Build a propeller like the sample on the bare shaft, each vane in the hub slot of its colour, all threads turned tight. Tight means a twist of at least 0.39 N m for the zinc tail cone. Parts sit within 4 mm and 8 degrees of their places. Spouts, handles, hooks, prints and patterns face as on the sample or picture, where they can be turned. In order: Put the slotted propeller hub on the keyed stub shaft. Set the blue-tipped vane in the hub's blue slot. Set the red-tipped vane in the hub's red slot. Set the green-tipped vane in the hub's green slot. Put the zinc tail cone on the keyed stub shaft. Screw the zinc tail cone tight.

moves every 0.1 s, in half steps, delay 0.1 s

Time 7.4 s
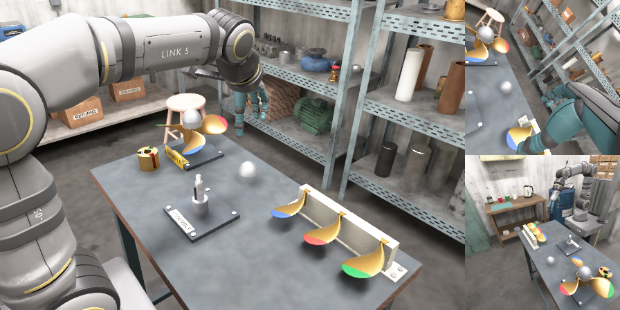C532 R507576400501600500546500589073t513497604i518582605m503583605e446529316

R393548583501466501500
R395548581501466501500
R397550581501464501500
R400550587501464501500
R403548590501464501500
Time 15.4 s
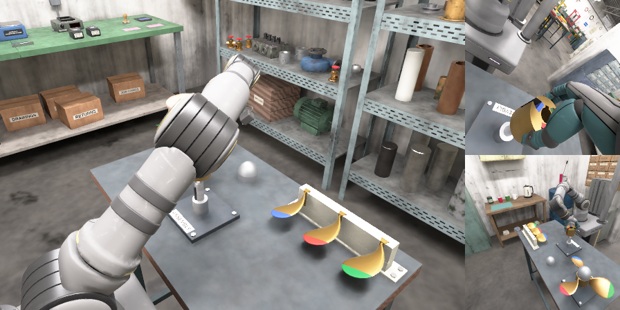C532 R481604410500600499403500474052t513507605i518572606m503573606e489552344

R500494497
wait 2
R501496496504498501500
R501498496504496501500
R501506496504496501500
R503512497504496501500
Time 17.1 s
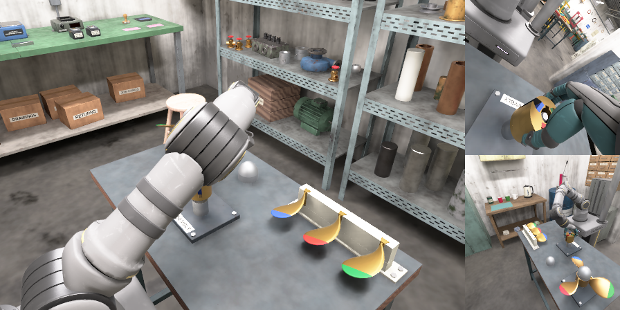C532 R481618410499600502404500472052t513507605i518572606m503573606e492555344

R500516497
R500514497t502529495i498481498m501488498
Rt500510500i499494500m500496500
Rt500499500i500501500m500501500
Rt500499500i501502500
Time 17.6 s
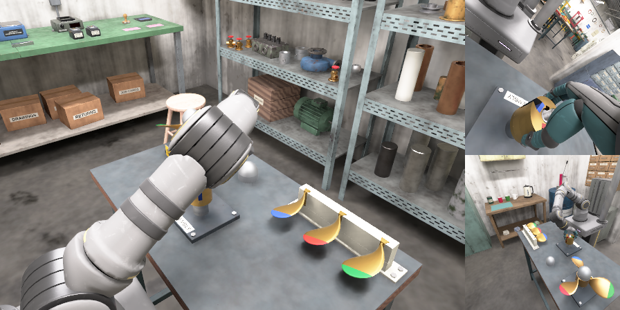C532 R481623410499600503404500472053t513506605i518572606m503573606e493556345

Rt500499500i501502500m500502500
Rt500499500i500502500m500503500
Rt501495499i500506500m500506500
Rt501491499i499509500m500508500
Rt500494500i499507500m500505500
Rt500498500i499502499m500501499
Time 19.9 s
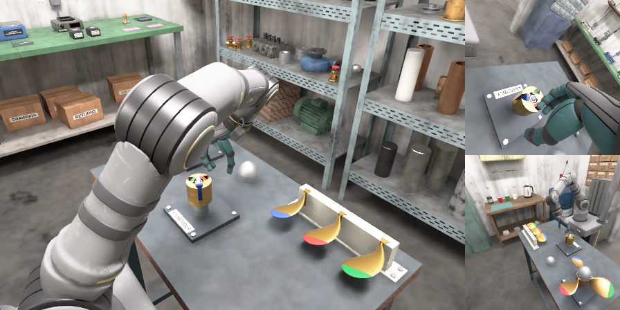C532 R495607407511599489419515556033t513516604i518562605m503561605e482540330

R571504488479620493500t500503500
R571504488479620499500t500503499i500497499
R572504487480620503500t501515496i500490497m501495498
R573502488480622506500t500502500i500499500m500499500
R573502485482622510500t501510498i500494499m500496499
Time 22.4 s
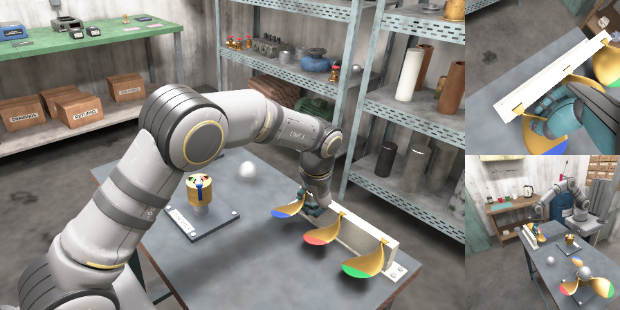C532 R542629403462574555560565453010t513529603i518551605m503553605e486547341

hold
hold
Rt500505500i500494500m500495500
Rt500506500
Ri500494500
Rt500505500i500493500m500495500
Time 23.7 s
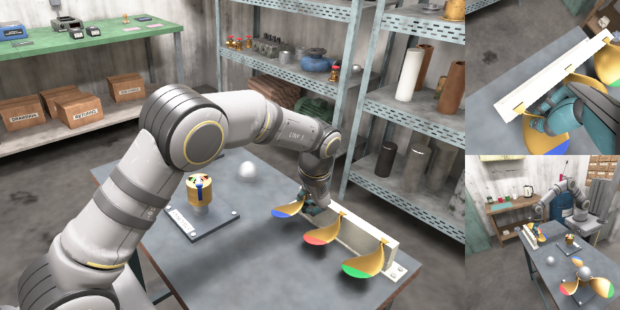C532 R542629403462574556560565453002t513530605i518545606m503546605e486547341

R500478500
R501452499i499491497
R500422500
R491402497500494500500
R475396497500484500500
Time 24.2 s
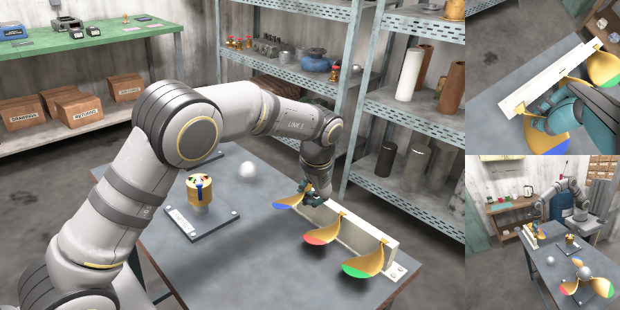C532 R541623403462574555560565453002t513531605i518546606m503547605e484545340

R446408495499464501500
R411426494499444501500m501495498
R383450491497428503500
R367468490497424503500
R358484490497422503500
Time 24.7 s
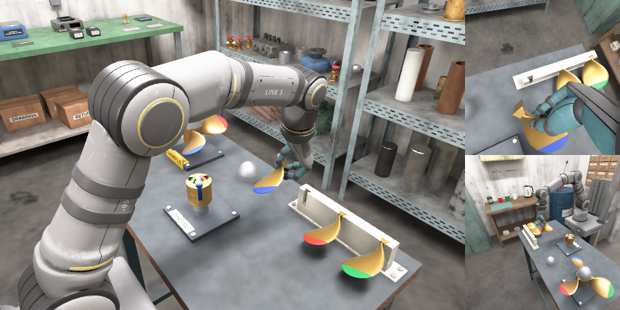C532 R527604402448575541571565472002t512531605i518544606m504547606e475538335

R353492490497424503500
R354500491496426501500
R361504490496430501500
R390514492496444501500t503510497i499493497
R428524493497462503500
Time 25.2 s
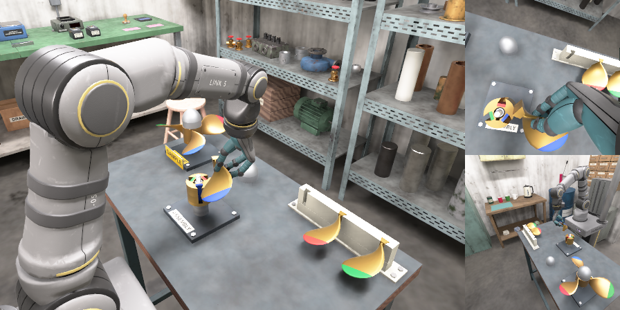C532 R492603399434575501574565516002t512531605i518544606m504547606e462531329

R463528495499480501500
R486526497
R496518499
hold
hold
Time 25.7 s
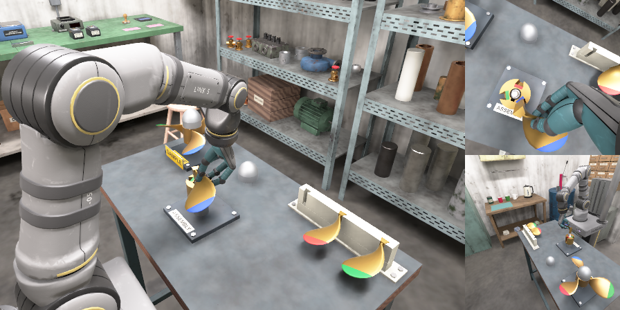C532 R485608398434575492571566525002t512531605i517545606m504547606e460531328

hold
Rt504510497
hold
hold
R503498500
hold
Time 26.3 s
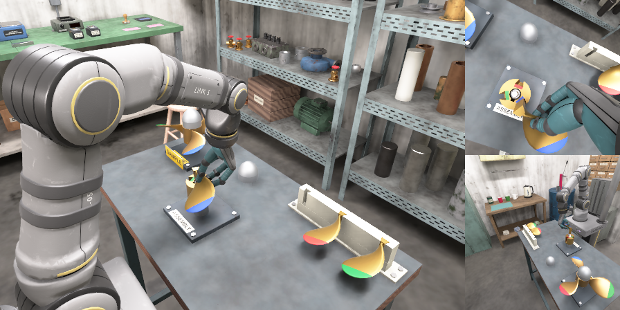C532 R485608398434575492571566525002t513531605i517545606m504547605e460531328

hold
R503498500
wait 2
R503498500496500504500
R504500501492498506500
R507502501485498510500
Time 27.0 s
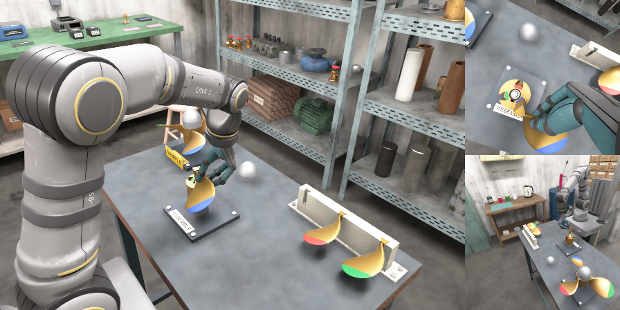C532 R485608398433574492571566525002t513531605i517545606m504547605e460531329

R507504501482498513500
R507504501482498513500
R506506503485498510500
R504510501490498507500
R503512500
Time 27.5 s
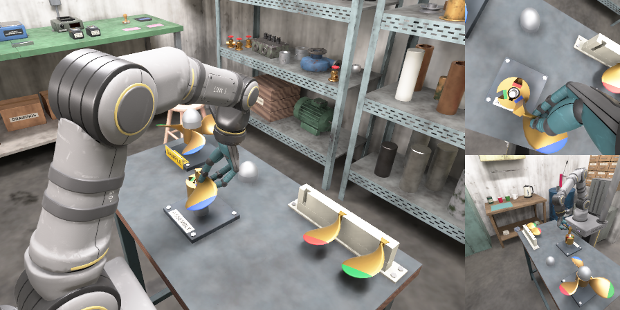C532 R486610398428566481564575517002t513530605i517545606m504547605e467534334

R501510499
R501508499
hold
hold
hold
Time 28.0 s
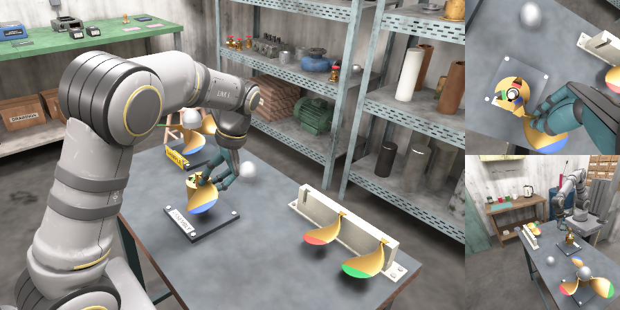C532 R486612398427565480563576516002t513530605i517545606m504547605e468535336

R501506499
R501514499
R501526499
R500532500501502499500
R499534499
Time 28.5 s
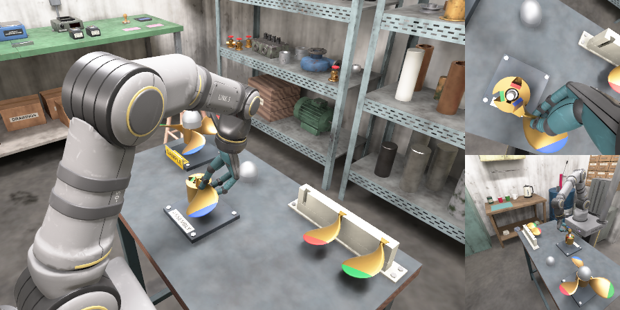C532 R486614398427565480563576516002t513530605i517545606m504547605e469536336

R499532499503502500500
R501526499503502500500
R501520499t503508498i500495499m500497499
Rt501503499i500498499m500499499
Rt500499500i500500499m500501500
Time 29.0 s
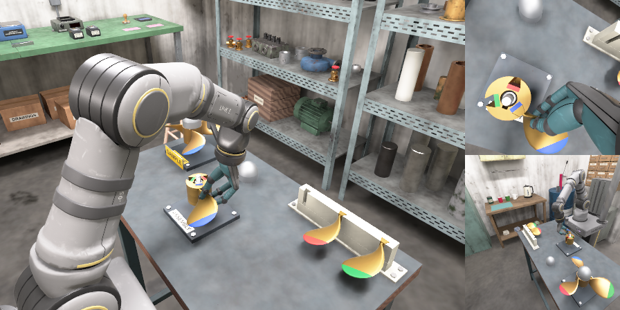C532 R486622398427566482564575516003t513530605i517545606m504547606e470536337

Rt500499500i500502500m500501500
Rt500499500i500503500m500502500
Rt501498500i500506501m500503500
Rt501495499i500511500m500506500
Rt501493499i500512498m500507500
R501500499t500495500i500513499
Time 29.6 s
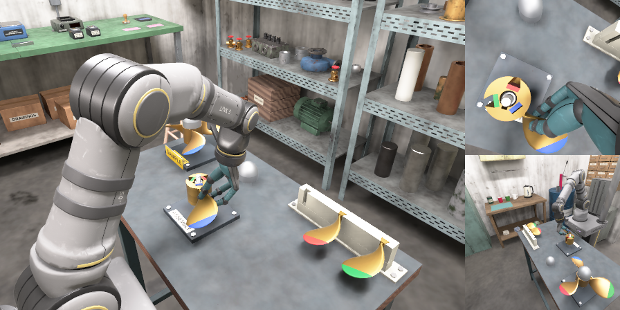C532 R486622398427566483564575516010t513526605i517548607m504550605e470536337

Rt500498500i500505499
hold
hold
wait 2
R510492501
R518482504
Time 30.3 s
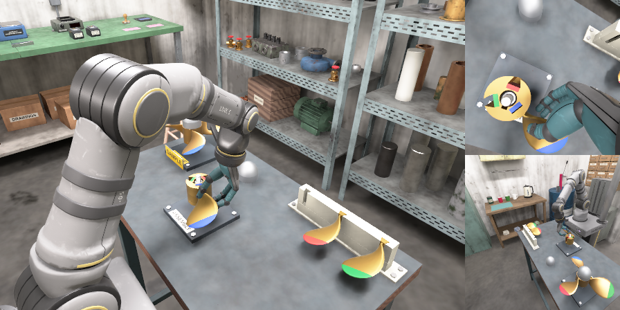C532 R486622398427566483564575516021t513522605i517557605m504556605e470536337

R535470507
R547456510
R554446508500502500500
R558440501501508499500m500501500
R573448485503520497500
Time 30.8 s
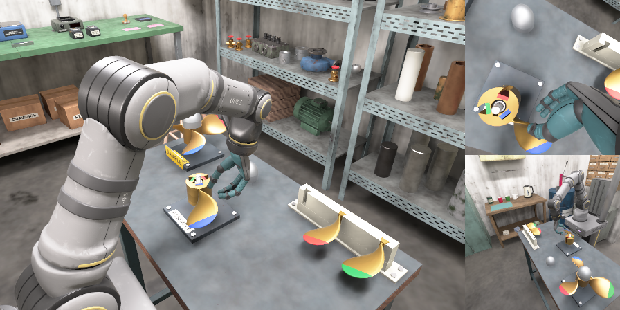C532 R492616400427566483564575516021t513522605i517557605m504556605e472538338

R592460470506534497500
R610480454507546496500
R620494447507554493500
R628502441507560490500
R631504441507562490500
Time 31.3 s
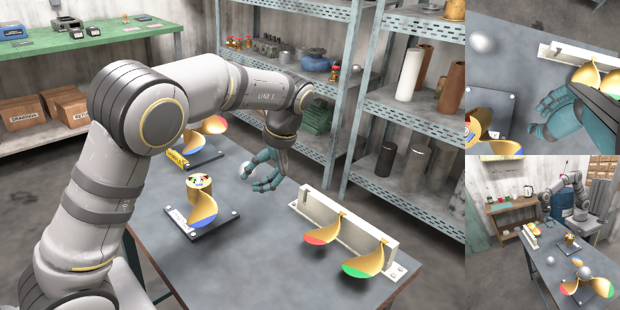C532 R513607394427569505569573501022t513522605i517557605m504557605e476538335

R632506440507562490500
R634506441507562490500e542518483
R632506440504562490500
R630508442503560489500
R611520450501552490500
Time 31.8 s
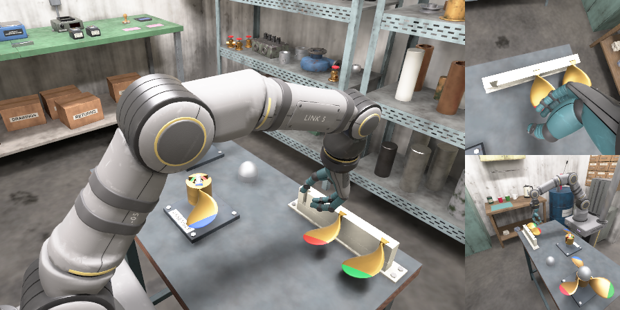C532 R543609382443572540567568472022t513522605i517557605m504557605e484541331

R589534461501544490500
R555552481501528493500
R521564501501516496500
R494568520
R480562531t500503500i501498500m500497500
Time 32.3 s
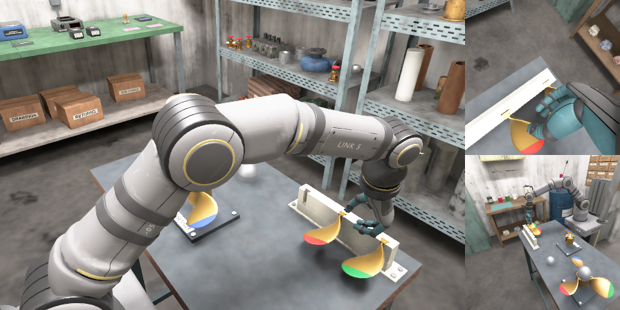C532 R561617376462574555560565453022t513522605i517557605m504557605e491547331

R478550534t500504499m500498499
R479540530t500508498i500496499m500497499
R486526520t500501500i500499500m500499500
R490516513t500503500i500498500m500499500
R496508507t500504499i500497499m500498499
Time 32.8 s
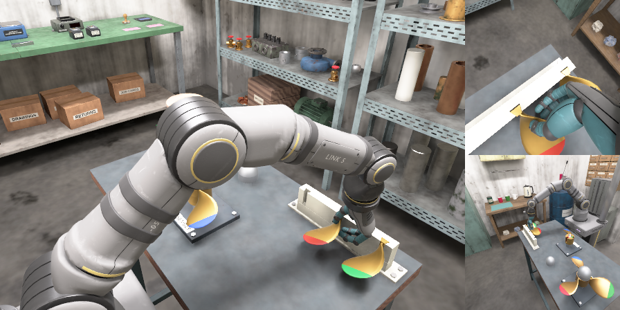C532 R557628382463574555560565453013t513528603i518554605m504554605e491548334

R499504501t500499500i499500500m499500500
Rt500496501i500501501
Ri500502501m500501501
hold
Rt500502500i500497500m500498500
Rt500505500i500495500m500495500
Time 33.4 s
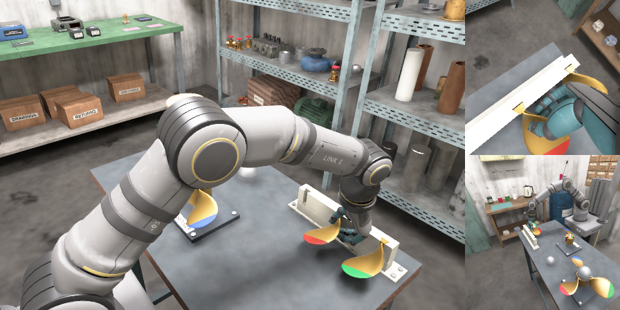C532 R557629383463574555560565453016t513525604i518554605m503554605e491548335

Rt500505500i500495500m500495500
Rt500505500i500494500m500495500
Rt500501500i500494500m500495500
Rt500499500i500494500m500495500
Ri500495500m500495500
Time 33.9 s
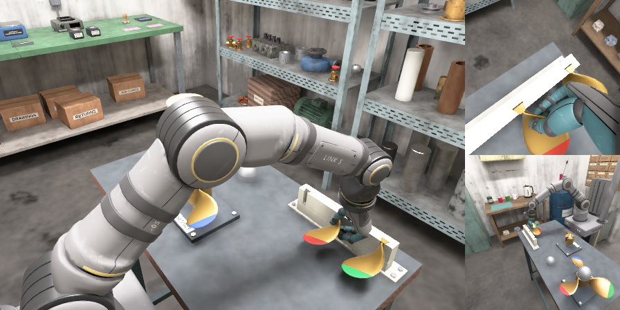C532 R557629383463574555560565453005t513529605i518547606m503547605e491548335

Rt500505498i500497498m500500499
Rt501511497i500496498m500500499
Rt501511497i499496498m500499499
R500496500i499495498m500498499
R501486499i499494498
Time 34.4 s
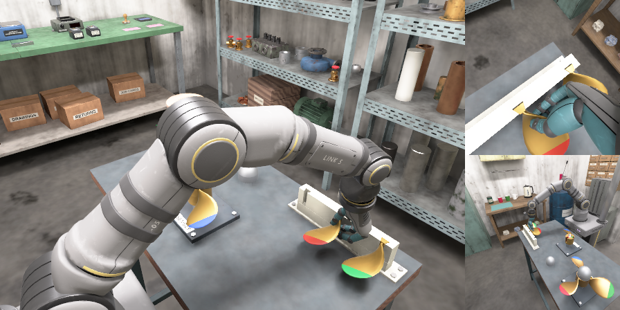C532 R557629383463574555560565453002t513530604i518545606m503546605e491548335

R501468499t500508498
R500440500i500493497
R499416501500498500500
R493406504500486500500
R483408511500470500500
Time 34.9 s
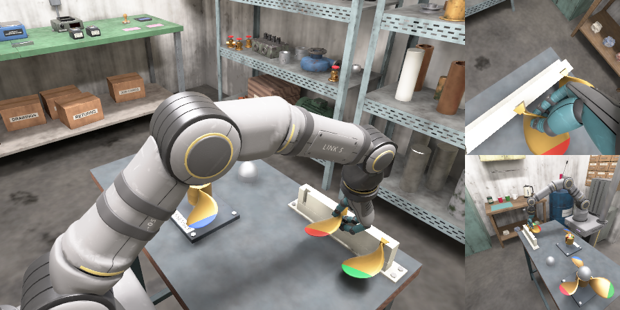C532 R557621383463574555560565453002t512531605i518545606m503547605e489546334

R465426524499438501500
R448446539499408501500t502508497i499495498m501496497
R435464549499388501500
R428472553499380501500
R421476554499378501500
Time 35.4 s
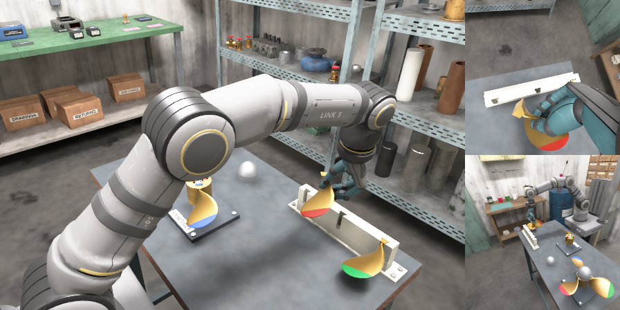C532 R548606388441575529575565487003t512530604i518545605m504547605e488546335

R416482557499376501500
R407488560499376501500
R401492563500376500500t503508498m500496499
R396496563500376500500
R394498562499376499500
